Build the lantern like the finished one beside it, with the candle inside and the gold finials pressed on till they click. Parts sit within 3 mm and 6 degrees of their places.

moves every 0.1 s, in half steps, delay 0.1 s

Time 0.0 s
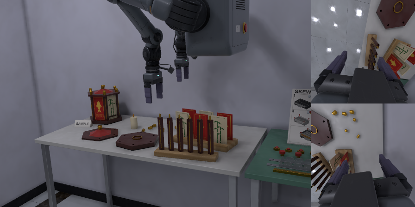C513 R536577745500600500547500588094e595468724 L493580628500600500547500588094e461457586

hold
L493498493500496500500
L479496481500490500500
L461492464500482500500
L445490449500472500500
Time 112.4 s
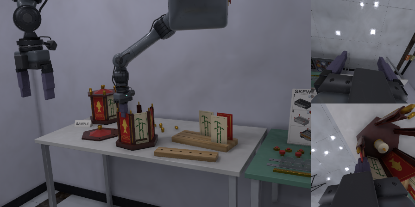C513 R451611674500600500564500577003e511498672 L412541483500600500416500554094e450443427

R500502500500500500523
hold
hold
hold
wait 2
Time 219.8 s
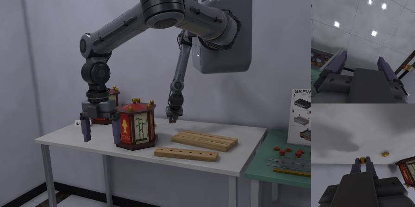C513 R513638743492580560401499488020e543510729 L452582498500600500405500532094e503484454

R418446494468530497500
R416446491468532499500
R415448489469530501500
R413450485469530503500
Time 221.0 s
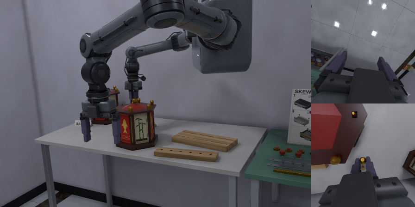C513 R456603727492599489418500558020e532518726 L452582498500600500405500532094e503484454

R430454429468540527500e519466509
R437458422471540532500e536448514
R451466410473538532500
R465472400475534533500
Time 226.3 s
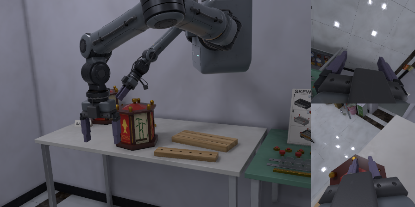C513 R443589698440574472458500591032e542487728 L452582498500600500405500532094e503484454

R533522602503486492500
R538528599503488492500
R542530595505488495500
R549536592505488495500
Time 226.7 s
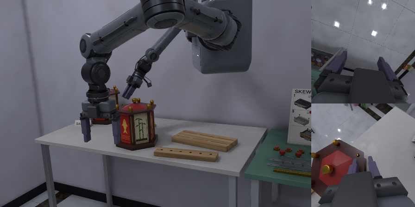C513 R452595720447578468449500586032e542485727 L452582498500600500405500532094e503484454

R553538591503488492500
R556540587505488493500
R560544584505488495500
R563546578505488495500
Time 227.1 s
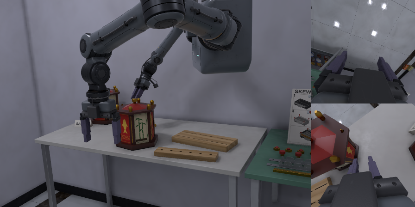C513 R464604740454582465440500580032e541491728 L452582498500600500405500532094e503484454

R566548575505488495500
R568552569505488495500
R572558561505488493500
R567564553507488495500
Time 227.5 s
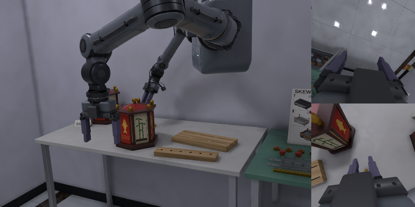C513 R480615755461585464433501574032e541502729 L452582498500600500405500532094e503484454

R557568541505490497500
R541562526503494496500
R521546511
R504526503
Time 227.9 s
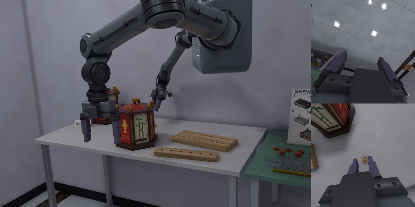C513 R489628761464586464429500571032e542517728 L452582498500600500405500532094e503484454

R500510500502500498500
hold
hold
hold
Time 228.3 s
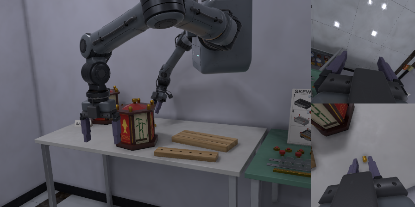C513 R489630762465587465429500571032e542518728 L452582498500600500405500532094e503484454

R500504500 L500504500
R500518500e500520500 L500518500e500520500
R500534500e500536500 L500534500e500538498
R500546500e498548498 L502544498e500544500
R498546502e496548497 L500546500e500542500
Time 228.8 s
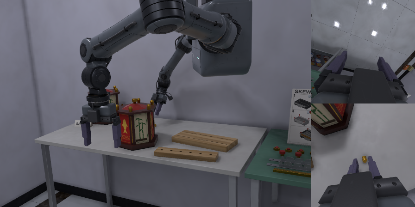C513 R489635762465587465429500571032e541525728 L452588498500600500405500532094e503491454

R498542500e500542500 L498542500e500540500
R500528500e504526503 L500528500e502534500
R502512500 L500512500
hold
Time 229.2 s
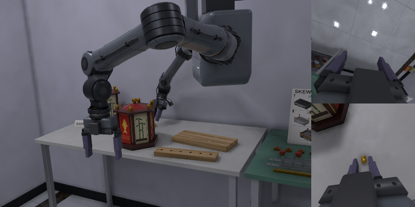C513 R489643761465587465429500571032e542531728 L452596497500600500405500532094e503498454

hold
hold
hold
R498520498
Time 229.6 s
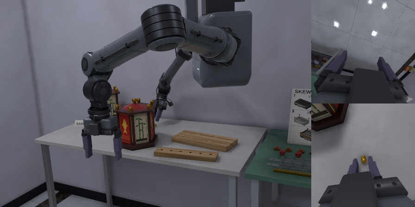C513 R489643761465587465429500571032e542531728 L452596497500600500405500532094e503498454

R497540495500498502500
R497542493
R498532498
R500518502
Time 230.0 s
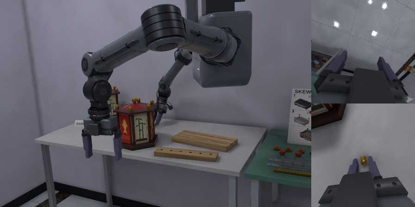C513 R488650761465586464429500570032e538541725 L452596497500600500405500532094e503498454

hold
hold
hold
R498500500500500500468
hold
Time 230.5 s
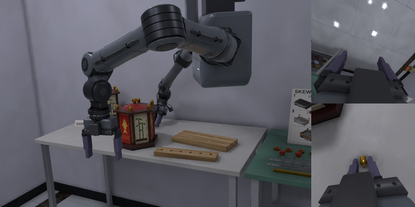C513 R488652761465586464429500570032e538542725 L452596498500600500405500532094e503498454

R500500500
hold
hold
hold
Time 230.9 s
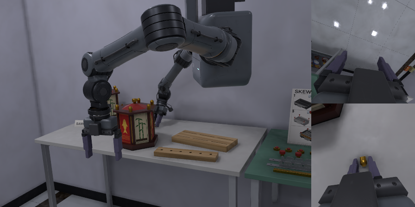C513 R488652761465586464429500570021e538542725 L452596498500600500405500532094e503498454

hold
hold
R500490500
R500470500
R494460497503490496500
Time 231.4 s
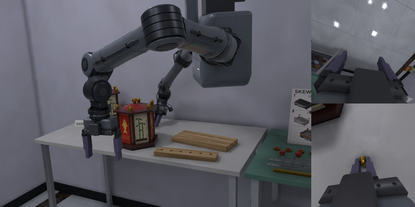C513 R488650761465586464429500570020e540538726 L452596497500600500405500532094e503498454

R489464494509474493500
R481468491514466490500e468488499
R478464485518456489500e462498496
R471454477522442487500e458486496
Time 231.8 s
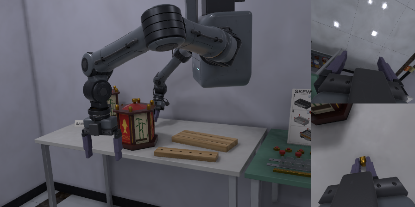C513 R485642760476591466416499554020e534534726 L452596497500600500405500532094e503498454

R464448472526434486500
R458446471530430490500
R458448469531430495500
R456450467533432499500
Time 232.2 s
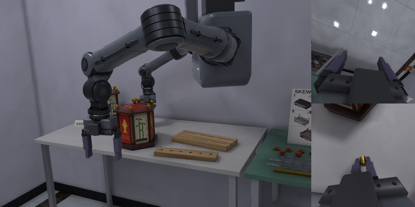C513 R477631754498598480400499506020e530527727 L452596498500600500405500532094e503498454

R455450465532432505500
R453450463529432508500
R455452463528432512500
R457452461526432516500
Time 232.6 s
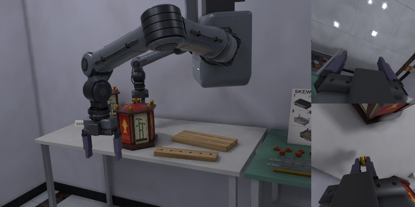C513 R467619746498600504411500455020e535521728 L452596498500600500405500532094e503498454

R460454460523432520500
R460454458521432523500
R462456456516432527500
R466458456514434528500
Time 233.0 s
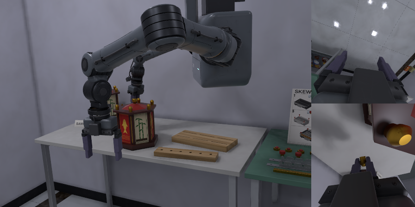C513 R458609736476596516446500416020e544513729 L452596497500600500405500532094e503498454

R468460455510432530500e555464498
R468462455505432531500e551470496
R470462455501432533500e543472494
R476466456497432532500e533480495
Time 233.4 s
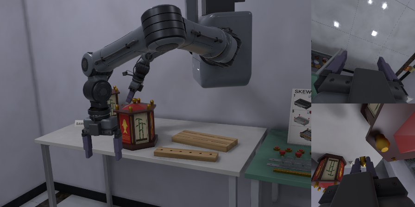C513 R451600726449586503496501400020e554506729 L452596497500600500405500532094e504498454

R478468456493432531500
R480472457489430531500
R484478457485430530500
R488484458482432528500
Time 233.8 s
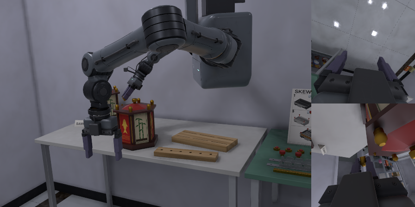C513 R446593716438572467547500412020e555506728 L452596497500600500405500532094e504498454

R494492461478434523500
R495500465479438519500
R498508471482452513500
R501514482489472508500
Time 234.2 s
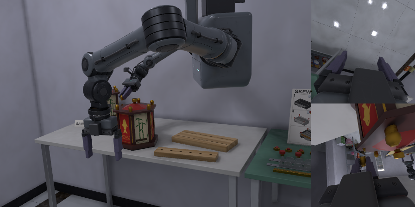C513 R445592708453554431583501444020e544516729 L452596498500600500405500532094e503498454

R501514490493488503500
hold
hold
hold
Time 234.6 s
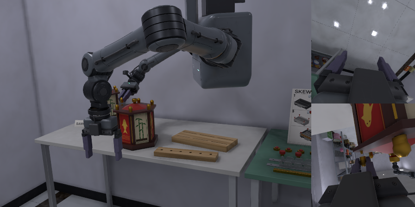C513 R445594706458550424587500452020e541518729 L452596497500600500405500532094e503498454

hold
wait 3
R500506500
R500512500
R498516498
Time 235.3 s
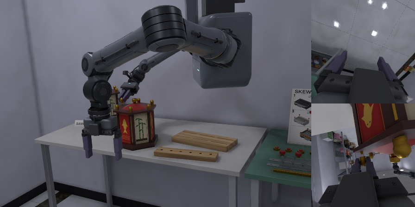C513 R445595706458550424587500451020e541519729 L452596498500600500405500532094e504498454

R498516498
R500514500
R502512500
R500508500502500500500
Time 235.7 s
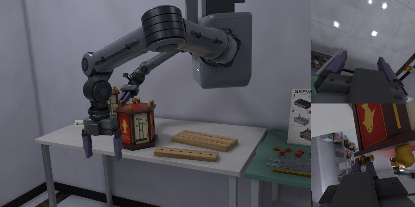C513 R445598706458550424587500451020e540520729 L452596498500600500405500532094e504498454

hold
hold
R502504500
hold
R504510499503500496500
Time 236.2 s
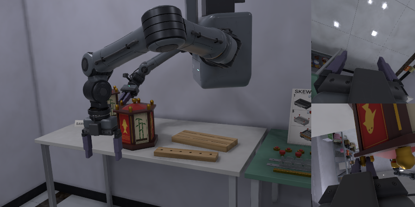C513 R445598706458550424587501452020e540520729 L452596498500600500405500532094e503498454

R504516499
R506518499503500494500
R509520497
hold
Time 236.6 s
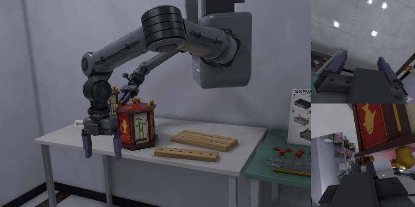C513 R445599706458551424588500452020e539520729 L452596498500600500405500532094e503498454

R509522497
hold
R507520495
hold
hold
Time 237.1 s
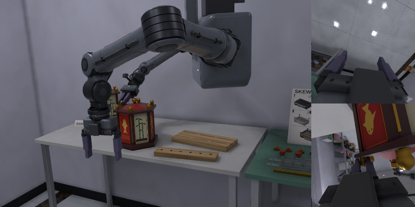C513 R445599706458551424588500452020e539520729 L452596498500600500405500532094e503498454

R505510497502500498500
R502504498500500500500
R500502498
hold
hold
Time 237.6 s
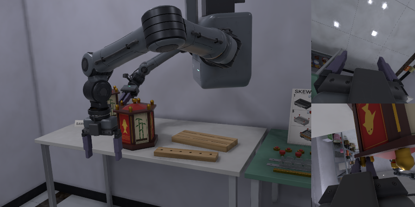C513 R445599706458550424588500452020e539520729 L452596498500600500405500532094e504498454

hold
R500502500500500500512
hold
hold
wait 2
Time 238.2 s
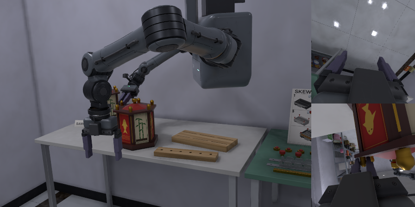C513 R445599706458550424588500452032e539521729 L452596498500600500405500532094e504498454

hold
R500488500
R500470500
R508458503511498496500
